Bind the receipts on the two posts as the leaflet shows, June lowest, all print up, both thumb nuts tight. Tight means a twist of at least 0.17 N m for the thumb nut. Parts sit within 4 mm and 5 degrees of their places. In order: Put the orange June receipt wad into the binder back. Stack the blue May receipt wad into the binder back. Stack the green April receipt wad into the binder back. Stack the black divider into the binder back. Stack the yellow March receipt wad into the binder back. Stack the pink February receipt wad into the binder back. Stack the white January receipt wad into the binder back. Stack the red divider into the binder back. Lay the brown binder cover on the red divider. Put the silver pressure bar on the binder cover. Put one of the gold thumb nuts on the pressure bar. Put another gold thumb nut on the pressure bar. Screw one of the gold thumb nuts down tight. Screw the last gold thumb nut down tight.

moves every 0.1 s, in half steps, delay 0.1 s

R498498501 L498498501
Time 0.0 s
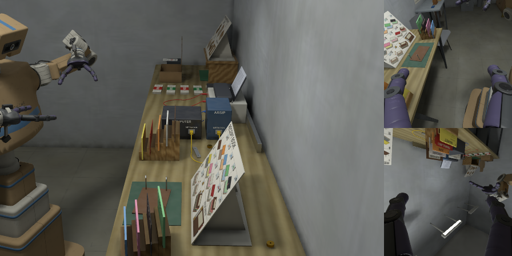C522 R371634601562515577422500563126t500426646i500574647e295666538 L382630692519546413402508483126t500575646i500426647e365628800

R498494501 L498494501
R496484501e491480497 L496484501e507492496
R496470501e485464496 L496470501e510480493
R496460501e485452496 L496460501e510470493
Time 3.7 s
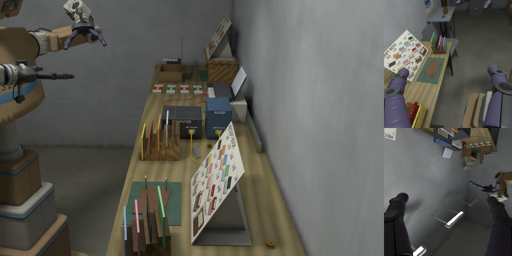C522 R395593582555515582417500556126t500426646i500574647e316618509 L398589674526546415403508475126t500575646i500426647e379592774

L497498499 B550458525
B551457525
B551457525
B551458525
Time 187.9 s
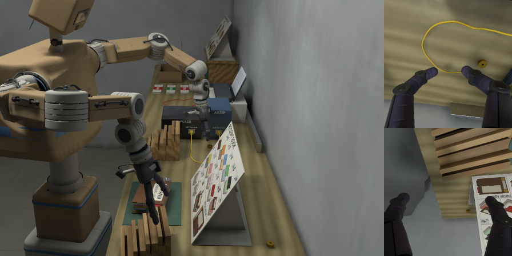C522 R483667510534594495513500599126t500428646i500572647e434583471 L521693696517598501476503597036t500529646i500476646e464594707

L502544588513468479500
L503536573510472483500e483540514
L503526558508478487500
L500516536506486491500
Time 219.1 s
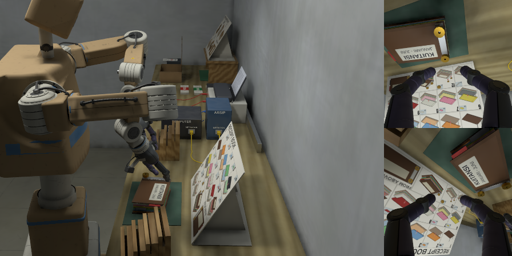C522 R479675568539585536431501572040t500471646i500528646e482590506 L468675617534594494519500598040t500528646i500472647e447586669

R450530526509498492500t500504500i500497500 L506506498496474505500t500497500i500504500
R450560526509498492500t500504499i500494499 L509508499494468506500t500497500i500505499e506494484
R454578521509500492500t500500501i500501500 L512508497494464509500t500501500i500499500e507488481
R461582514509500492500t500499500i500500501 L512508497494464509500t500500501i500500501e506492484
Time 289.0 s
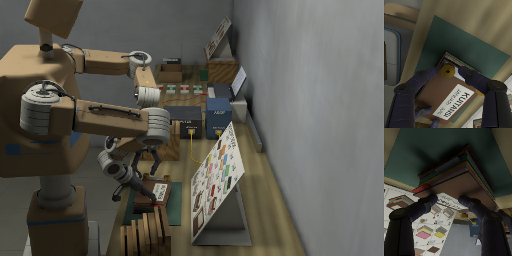C522 R467701579546576546430499571033t500475646i500525646e476613523 L462698615500600499583500556032t500525646i500476647e450604660

L499498498500392500500
L499498498500394500500e500500500
L498496501500392500500e501498497
L497496499500394500500
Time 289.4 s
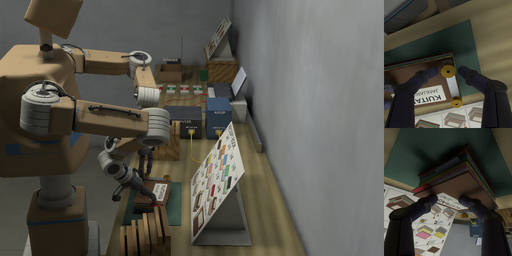C522 R467701579546576546430500571033t500475646i500525646e476613522 L462698615500600500519500598032t500525646i500476647e451604660

L497498499500392500500e500500500
L499498498500392500500e502498496
L499498498500394500500e500502500
L497498499500394500500e500498500
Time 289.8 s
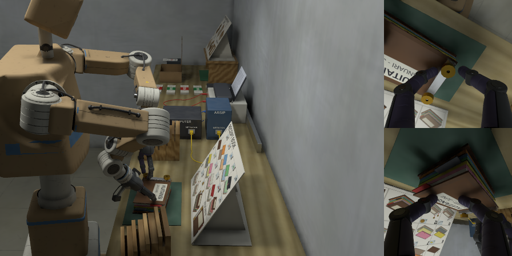C522 R467701579546576546430500571033t500475646i500525646e476613523 L462698614500600500444500583032t500525646i500476647e451604660

Ri500503502 L498498501500392500500
L499498498500392500500
L497498499500398500500e496514508
L497498499500436500500
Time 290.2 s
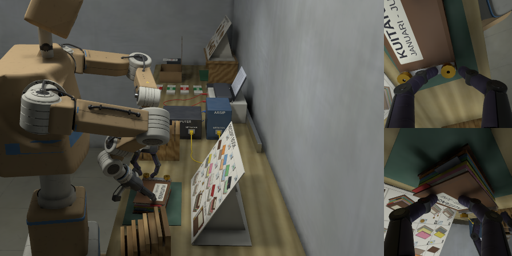C522 R467701579546576546430500571033t500475646i500524647e476613523 L462698615500600500402500519032t500525646i500476647e450606660

hold
hold
hold
Rt500500499 Lt500490501i500506500
L499498498500502500500
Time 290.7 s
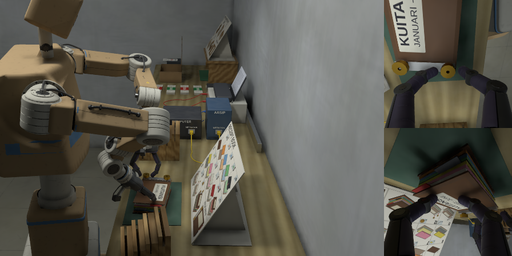C522 R467701579546576546430499571033t500475646i500524647e476613522 L462698615500600500400500501032t500525646i500476647e450607661

Rt500501500 L499498498500504500500t500496500
Ri500504501 Li500506499
Rt500500501 L500498500500502500500t500493498i500507498
L500498500500504500500t500485495i500516494
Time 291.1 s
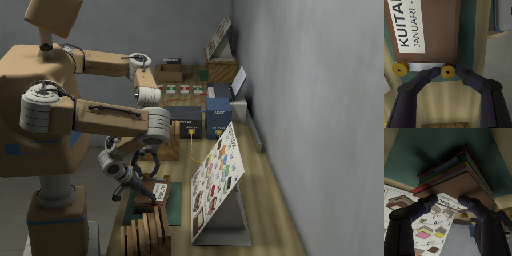C522 R467701580546576546430499571032t500476646i500524647e476613522 L462698614500600500400500503022t500520646i500482647e450607660

L497498499500506500500t500478492i500524489
L499498498499514498500t500479491i500526488
L500498500499548498500i500527488
L500496500500584500500t500480491
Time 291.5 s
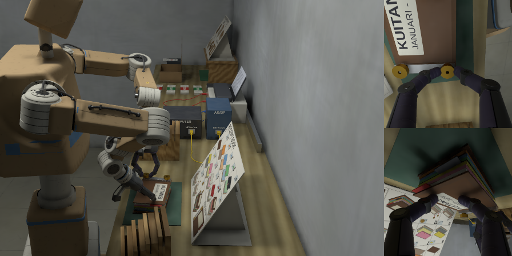C522 R467701580546576546430499571032t500476646i500524647e476613522 L462698615500600499402500519018t500517646i500482646e450606661

Rt500499500 L500496500502604499500i500526488e506478491
Rt500498500 L501498497502612499500
L499496498500612500500
L499496498500612500500
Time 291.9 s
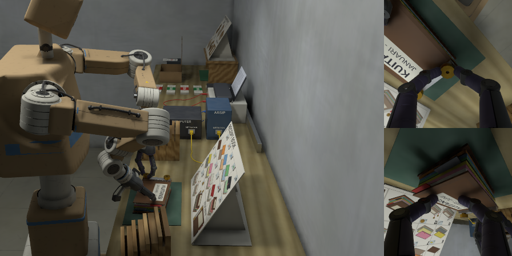C522 R467701580546576546430499571032t500475646i500524646e476613522 L462698615500600500443500582017t500516646i500482646e451602659

L501496497500610500500e505476489
L499496498500608500500
Rt500499501 L499496498500610500500
Ri500505502 L499496498500610500500e504478488
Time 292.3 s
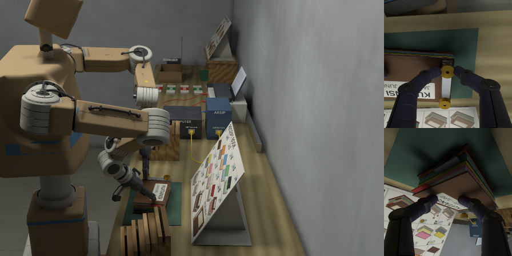C522 R467701580546576546430499571033t500475646i500524646e476613522 L462698615500600500509500600017t500516646i500482646e452599658

L498496497500608500500
Rt500498501 L498496497500610500500
L498498497500608500500e505478487
L499496498500610500500
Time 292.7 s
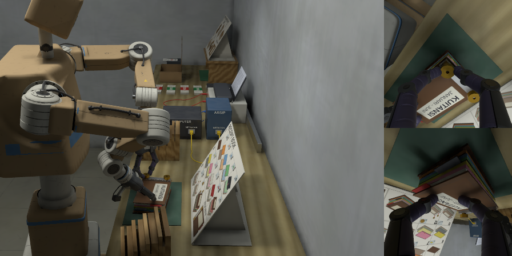C522 R467701580546576546430499571032t500475646i500524646e476613522 L462699615500600500578500563017t500516646i500482646e452595655

L499496498500608500500e502494499
L497498499500608500500
L497498499500608500500e501500502
L497496499500610500500
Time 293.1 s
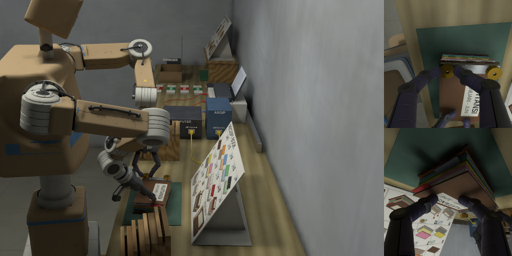C522 R467701580546576546430499571032t500476646i500524647e476613522 L462699615500600500599500490017t500516646i500482646e453592654

Rt500497501 L497496499500612500500e500508507
L497496499500610500500
L497498499500610500500e501502502
L497498499500608500500
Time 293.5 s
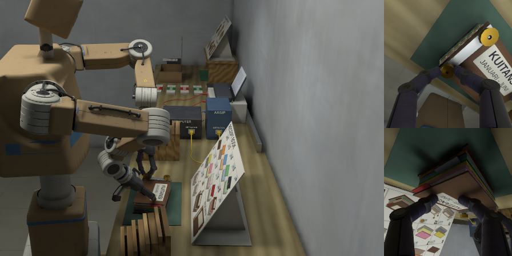C522 R467701580546576546430499571032t500475646i500524647e476613522 L462699614500600500562500421017t500516646i500482646e453593654

L497496499500608500500e501498497
L498496501500610500500e499504503
L498498501500608500500
Rt500496501 L498496501499608498500e499502506
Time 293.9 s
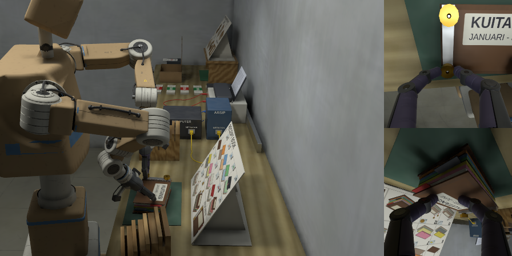C522 R467701580546576546430499571032t500476646i500524647e476613522 L462699614500600500487500401017t500516646i500482646e453592654

L498496501499610498500
L500498500500608500500
L500496500502610499500
L500496500500602500500
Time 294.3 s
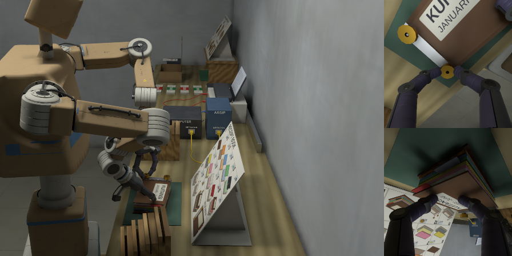C522 R467701580546576546430499571032t500475646i500524647e476613522 L462699614500600500420500440017t500516646i500482646e453591653

Ri500506502 L500496500500566500500
hold
hold
Ri500506501
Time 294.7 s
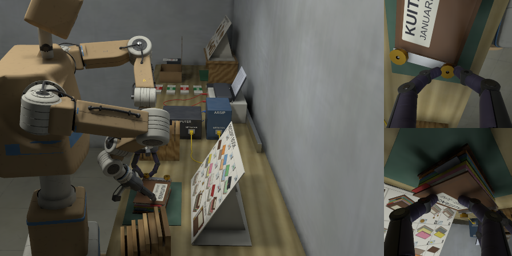C522 R467701580546576546430499571033t500475646i500524647e476613522 L462699614500600500403500475017t500517646i500482646e453589651

Lt500485494i500520492
L500496500500498500500t500495498i500507498
L500496500500494500500t500501500i500499500
L500496500500482500500t500503500i500497500
L499496498500466500500t500504500i500495500
Rt500495501i500506502 L499496498500436500500t500507499i500493499
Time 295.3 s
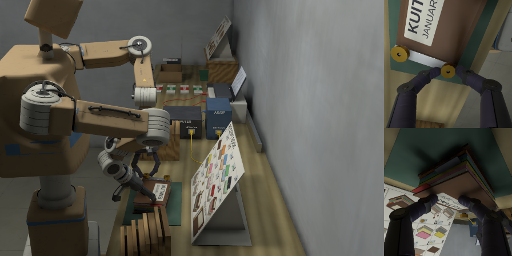C522 R467701580546576546430500571033t500475646i500525646e476613522 L462698615500600500407499462024t500521647i500480647e453589652

L497496499502408499500t500507499i500495500
L497498499502396499500t500503499i500498500
L497498499500394500500
L497498499500394500500
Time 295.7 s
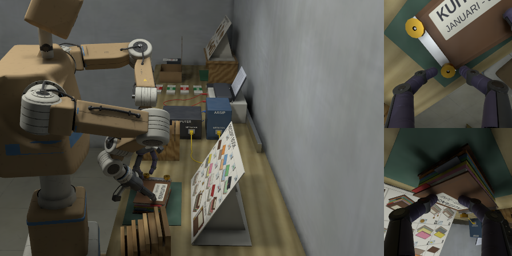C522 R467701580546576546430500571033t500475646i500524646e476613522 L462698615500600500446500416034t500526646i500475646e453592654

L497498499500394500500
L499498498500394500500
L499498498500392500500e499516506
Re498494508 L499498498502392499500
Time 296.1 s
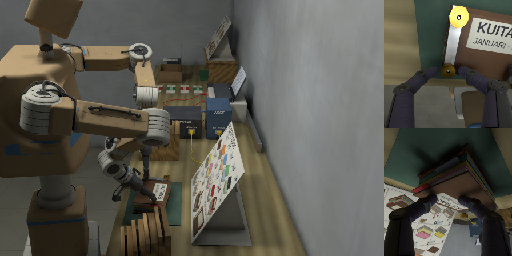C522 R467701580546576546430500571033t500474646i500524646e476613522 L462698615500600499521500402033t500526646i500476646e452597657

Rt500497501 L497498499502394499500
L496498498500394500500
L497498499500394500500
L497498499500390500500
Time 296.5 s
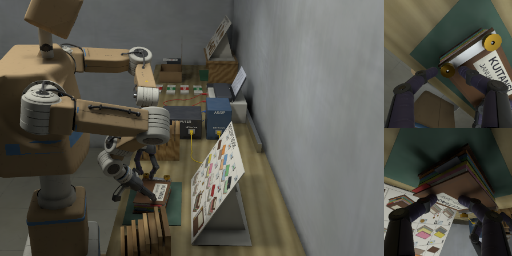C522 R467701579546576546430500571034t500474646i500525647e476613523 L462698615500600500584500446033t500526646i500476646e451600659

L499498498500394500500
L499498498500392500500
L499498498500392500500e501500497
L499498498500394500500
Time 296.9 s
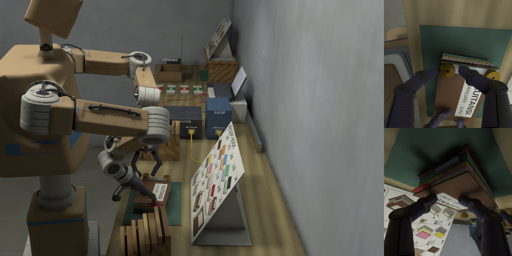C522 R467701579546576546430500571034t500474646i500525647e476613523 L462698615500600500598500521033t500526646i500476646e450605660

Rt500498500 L499496498500394500500e500500500
L497498499501392502500e502496496
L497498499500392500500
L497496499500392500500e500498500
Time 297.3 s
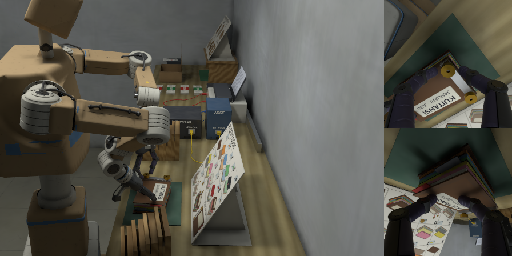C522 R467701580546576546430499571034t500474646i500525646e476612523 L462698614500600500555500583033t500526646i500476646e451604660

Rt500499501 L498496501500392500500e502492499
L499498498500392500500
L499498498500394500500e500502500
Rt500499501 L498498501500394500500e500498500
